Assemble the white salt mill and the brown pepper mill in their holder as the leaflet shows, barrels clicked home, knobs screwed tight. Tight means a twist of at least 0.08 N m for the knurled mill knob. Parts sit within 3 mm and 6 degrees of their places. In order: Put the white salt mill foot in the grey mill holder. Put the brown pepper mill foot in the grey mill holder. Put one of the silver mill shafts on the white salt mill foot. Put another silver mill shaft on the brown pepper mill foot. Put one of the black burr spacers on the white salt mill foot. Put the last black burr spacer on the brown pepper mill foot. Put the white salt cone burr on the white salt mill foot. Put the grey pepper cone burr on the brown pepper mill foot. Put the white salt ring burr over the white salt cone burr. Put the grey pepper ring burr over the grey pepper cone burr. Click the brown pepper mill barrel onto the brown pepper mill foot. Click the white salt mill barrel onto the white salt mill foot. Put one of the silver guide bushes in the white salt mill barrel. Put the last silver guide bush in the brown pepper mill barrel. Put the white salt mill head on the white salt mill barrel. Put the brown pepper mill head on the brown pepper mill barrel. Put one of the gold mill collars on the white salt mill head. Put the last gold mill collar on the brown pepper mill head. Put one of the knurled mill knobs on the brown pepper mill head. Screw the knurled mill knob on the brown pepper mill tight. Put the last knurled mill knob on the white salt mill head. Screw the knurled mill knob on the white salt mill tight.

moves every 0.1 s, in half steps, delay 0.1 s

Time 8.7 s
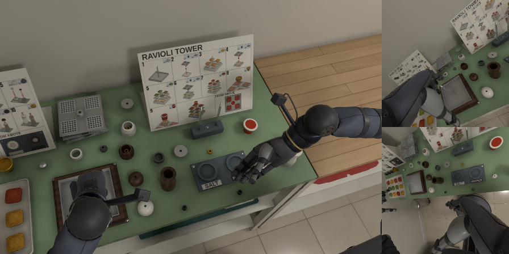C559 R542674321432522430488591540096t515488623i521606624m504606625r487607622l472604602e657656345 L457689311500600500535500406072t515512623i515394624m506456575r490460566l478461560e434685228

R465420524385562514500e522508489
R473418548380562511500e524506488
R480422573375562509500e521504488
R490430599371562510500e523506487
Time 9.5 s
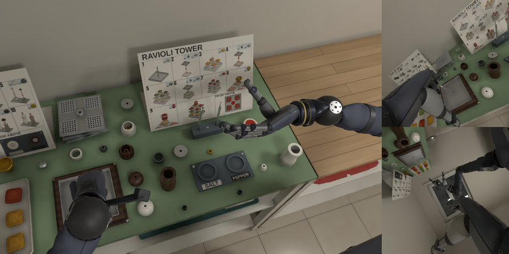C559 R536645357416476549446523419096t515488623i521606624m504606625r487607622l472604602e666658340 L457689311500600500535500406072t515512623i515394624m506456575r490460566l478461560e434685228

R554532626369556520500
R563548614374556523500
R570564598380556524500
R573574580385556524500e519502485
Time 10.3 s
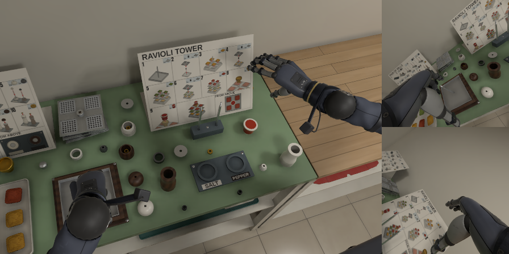C559 R565675396460576551436437544096t515488623i521606624m504606625r487607622l472604602e675660333 L457690311500600500535500406072t515512623i515394624m506456575r490460566l478461560e434685227

R559570503426548517500
R553562495433544513500
R547554488442538511500
R539546484451534509500
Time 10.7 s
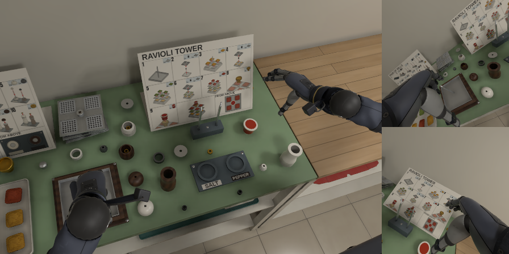C559 R578690395462591518466468589096t515488623i521606624m504606625r487607622l472604602e678660330 L457689311500600500535500406072t515512623i515394624m506456575r490460566l478461560e434685228

R533538483458530506500
R527528486467524504500e502492496
R520520489476516502500e506494495
R512510493484510503500
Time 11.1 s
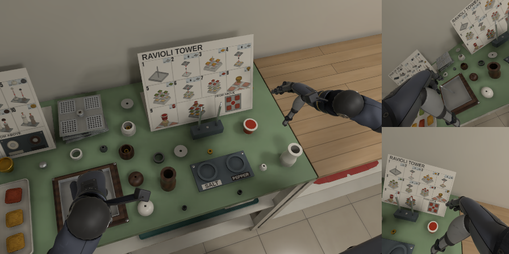C559 R584698390459591499487495599096t515488623i521606624m504606625r487607622l472604602e680661329 L457689311500600500535500406072t515512623i515394624m506456575r490460566l478461560e434685228

R506506495493506501500
R502502499
hold
hold
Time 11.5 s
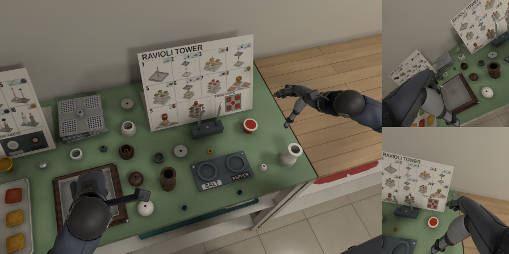C559 R586699389458591496490500600096t515488623i521606624m504606625r487607622l472604602e680661328 L457689311500600500535500406072t515512623i515394624m506456575r490460566l478461560e434684227

hold
hold
L502502506500500497500
L504504515501502494500
L508508525501504492500e500506518
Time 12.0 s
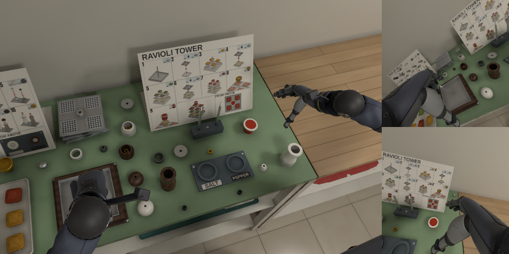C559 R585699389458591496490500600096t515488623i521606624m504606625r487607622l472604602e680661329 L457690311502600500535500406072t515512623i515394624m506456575r490460566l478461560e434685228

L511514535501506489500e499502521
L514518545501506486500e501502530
L517520556502506483500e501500533
L522522565500506482500e501498538
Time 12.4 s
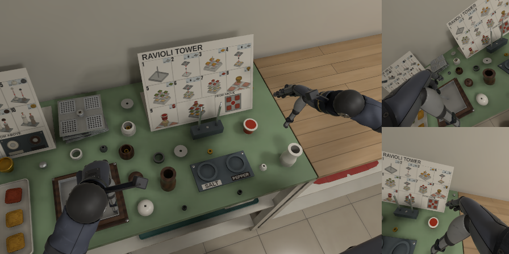C559 R585699390458591496490500600096t515488623i521606624m504606625r487607622l472604602e680661329 L460693320511599500531497405072t515512623i515394624m506456575r490460566l478461560e434686233

L526526572500508482500e502498547
L528528578500508482500e505496553
L529532580500506482500e506488555
L530532581500504484500e506486552
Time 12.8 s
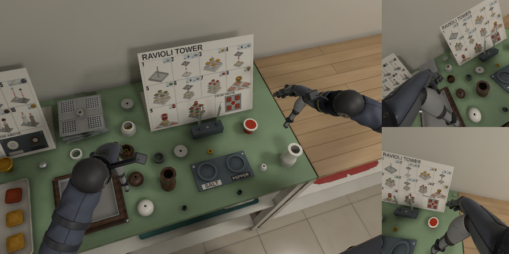C559 R585699390458591496490500600096t515488623i521606624m504606625r487607622l472604602e680661329 L466699336525597498525492403072t515512623i515394624m506456575r490460566l478461560e435685243

L526534582501502489500e508480553
L523534582501502492500e510472556
L516532580501500494500e512468555
L508530576502498499500e513468551
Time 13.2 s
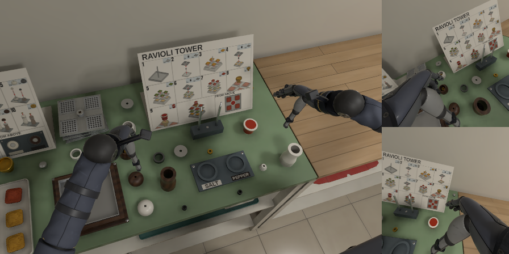C559 R585699390458591496490500600096t515488623i521606624m504606625r487607622l472604602e680661329 L472706354533595497522489403072t515512623i515394624m506456575r490460566l478461560e437681256

L499526568503496503500e513460544
L491520564505494506500e514456543
L483516558506494508500e515464537
L477510550505494509500e514464533
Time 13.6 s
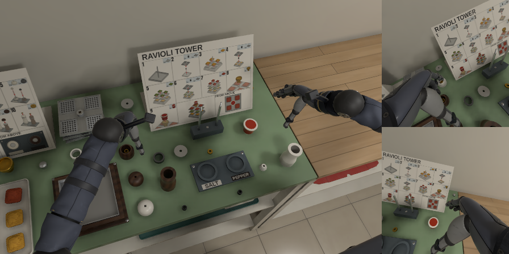C559 R585699390458591496490500600096t515488623i521606624m504606625r487607622l472604602e680661329 L471711369530595499525491404072t515512623i515394624m506456575r490460566l478461560e440672267

Re500500500 L472506544506494511500e514462527
L471500537506494511500e512468521
L473496530506494511500e511470517
L478494523505494509500e510480515
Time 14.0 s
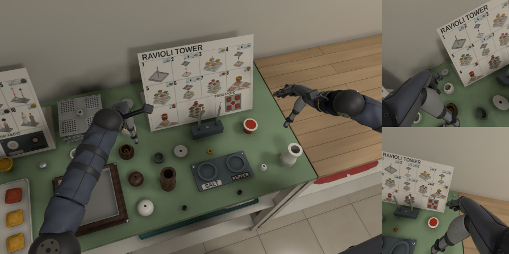C559 R585699390458591496490500600096t515488623i521606624m504606625r487607622l472604602e680661329 L465712378524597504529497404072t515512623i515394624m506456575r490460566l478461560e443665273

L483496514e506486508
L492496506503498503500
hold
hold
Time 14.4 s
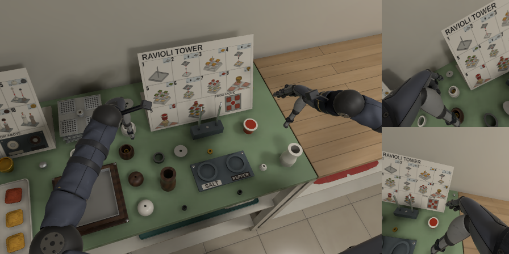C559 R585699390458591496490500600096t515488623i521606624m504606625r487607622l472604602e680661329 L462711381520598506532500405072t515512623i515394624m506456575r490460566l478461560e445661275

hold
L494514508t500498500i500501500
L487530519t500490502i500509502
L482544525t500487501i500512501
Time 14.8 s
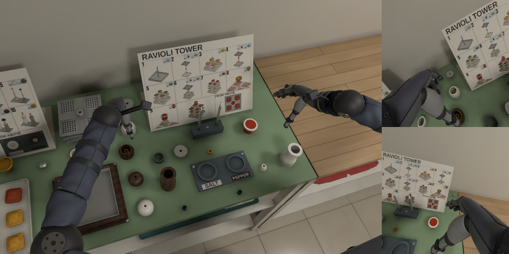C559 R585699389458591496490500600096t515488623i521606624m504606625r487607622l472604602e680661329 L461713382520598507532500405069t515510623i515396624m506456575r490460566l478461560e445662276

L477552532t500486501i500515501
L474560534t500489500i500512500
L474562534t500489500i500511500
L476554530t500490500i500510500m500500499r500500499l501500499
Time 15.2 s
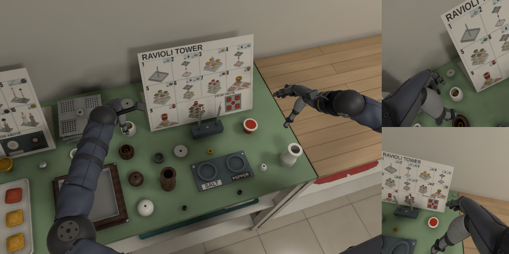C559 R585699390458591496490500600096t515488623i521606624m504606625r487607622l472604602e680661329 L456725389520598506532500405044t515494625i515414625m506456575r490460566l478461560e449669282

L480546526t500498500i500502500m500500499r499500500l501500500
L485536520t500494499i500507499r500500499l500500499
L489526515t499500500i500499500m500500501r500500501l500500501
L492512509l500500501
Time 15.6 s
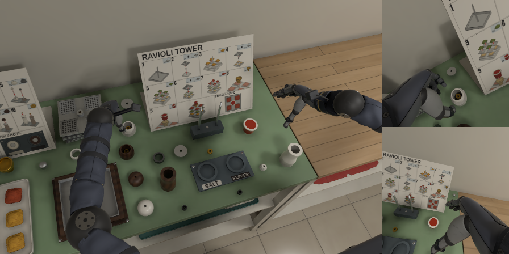C559 R585699390458591496490500600096t515488623i521606624m504606625r487607622l472604602e680661329 L452734394520598506532500405032t515486624i515422625m506456574r490460566l479461559e455676288

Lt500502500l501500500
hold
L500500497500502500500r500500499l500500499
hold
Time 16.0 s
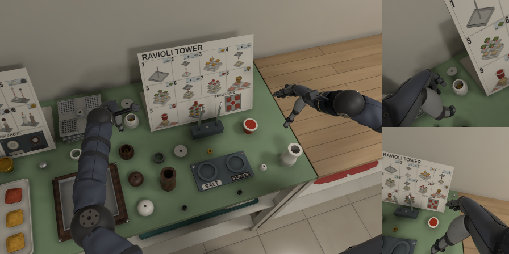C559 R585699390458591496490500600096t515488623i521606624m504606625r487607622l472604602e680661329 L451735395520598507532500405035t515488624i515419625m506456575r490460567l479461560e457677290

hold
L502500506503486495500e499490498
L505500512506474492500
L507500515506470492500
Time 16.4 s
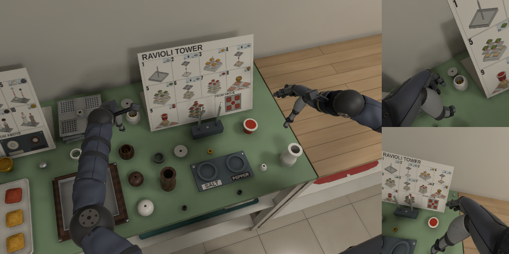C559 R585699390458591496490500600096t515488623i521606624m504606625r487607622l472604602e680661329 L452735396522597509537501407034t515487624i515419625m506456575r490460566l479461559e456677290

L507500515508468491500
L509500514508468491500
L507500512508470491500
L509500514508470491500
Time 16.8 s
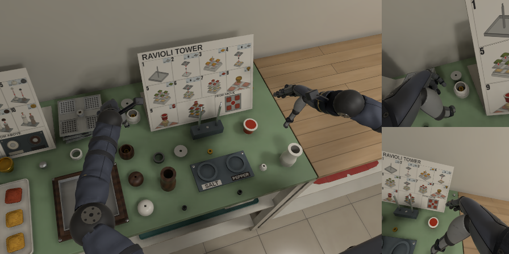C559 R585699390458591496490500600096t515488623i521606624m504606625r487607622l472604602e680661329 L453736399525595520558502418035t515487624i515419625m506456575r490460566l479461559e457675290

L506500513508468491500
L509500514507468489500
L509500514505470491500
L509502514506470492500
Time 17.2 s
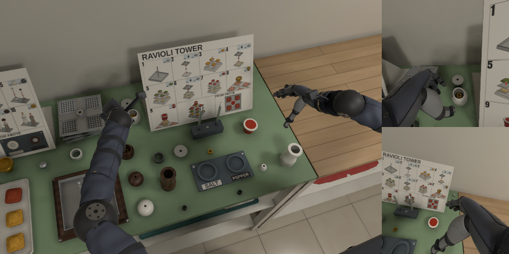C559 R585699390458591496490500600096t515488623i521606624m504606625r487607622l472604602e680661329 L455735403526591531575501434035t515487624i515419625m506456575r490460566l479461559e458675292

L507502512506470492500e517496514
L504500507503480495500
hold
hold
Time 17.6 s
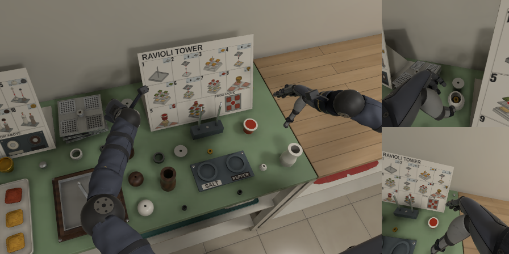C559 R585699390458591496490500600096t515488623i521606624m504606625r487607622l472604602e680661329 L456735405524589538585500448035t515487624i515419625m506456575r490460566l479461559e462674295

hold
L505512506
L510524515
L514530520
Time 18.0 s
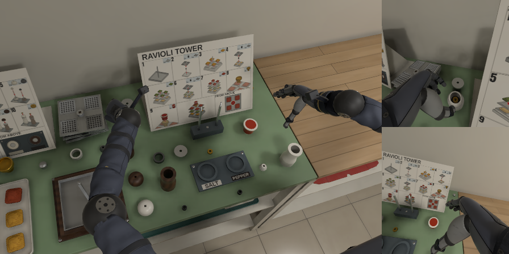C559 R585699389458591496490500600096t515488623i521606624m504606625r487607622l472604602e680661329 L457737406524589538585500448035t515487624i515419625m506456575r490460566l479461559e463675295

L512530518
L510528512
L505524506
L501518504
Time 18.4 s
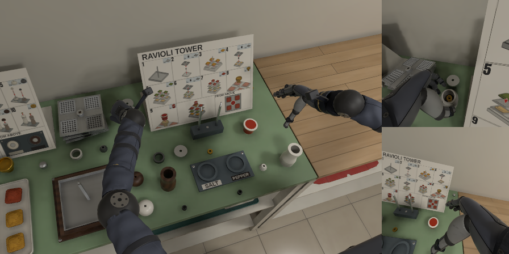C559 R585699390458591496490500600096t515488623i521606624m504606625r487607622l472604602e680661329 L459743409524589538585500448035t515487624i515419625m506456575r490460566l479461559e469680299

L501516502
L500510500
hold
hold
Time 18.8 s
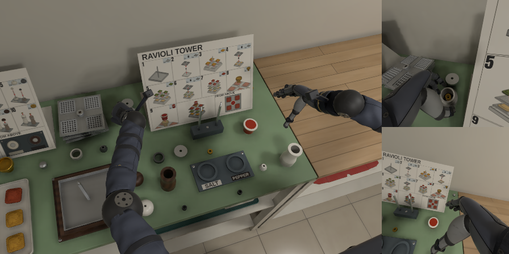C559 R585699390458591496490500600096t515488623i521606624m504606625r487607622l472604602e680661329 L459746410524589538585500448035t515487624i515419625m506456575r490460566l479461559e471682300

Lt500496500i500504500
Lt500495500i500505500
Lt500495500i500505500
Lt500496500i500505500
Lt500496500i500505500
Lt500496500i500505500
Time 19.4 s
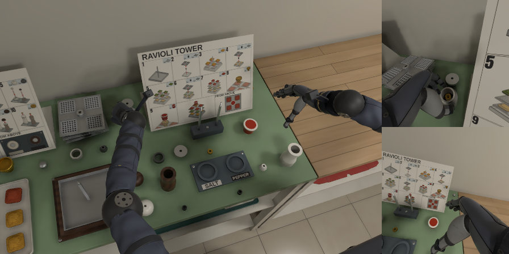C559 R585699390458591496490500600096t515488623i521606624m504606625r487607622l472604602e680661329 L459746410524589538585500448026t515482624i515426626m506456575r490460566l479461559e471682300

Lt500499500i500501500
Lt501492499i501509498m500500498r500500499l500500499
Lt501484497i501517496m500500497r500500497l501500497
Lt501478495i502521494m500500497
L500496500m500500497r500500497l501499497
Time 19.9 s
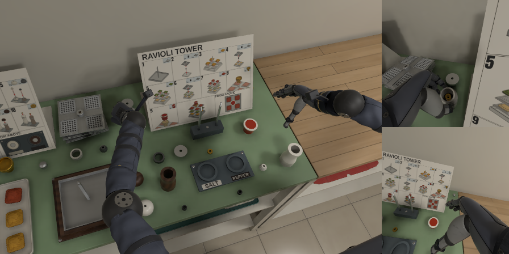C559 R585699390458591496490500600096t515488623i521606624m504606625r487607622l472604602e680661329 L459746410524589538585500448023t515480624i515428625m506456572r490460564l479461557e471682300

L500486500t502478494i503522494m500500497r500500497
L500472497m500500497l500500498
L500458490502504499500t501478495m500500497r500500497l500500498
L500448482500506500500e461460478
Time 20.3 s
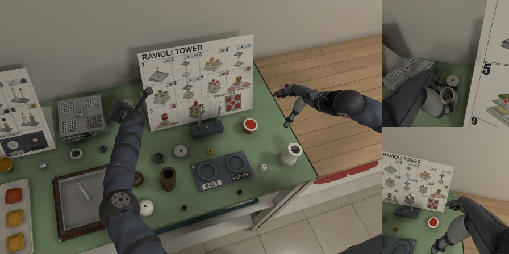C559 R585699390458591496490500600096t515488623i521606624m504606625r487607622l472604602e680661329 L459742410524589538585500447022t516479624i515428625m506456569r490460561l479460555e469681300

L503442466500508500500m500500497r500499497l500499498e448450465
L515444449500512500500
L538458435500518500500m500500497l500499498
L561472429499522498500r499499499
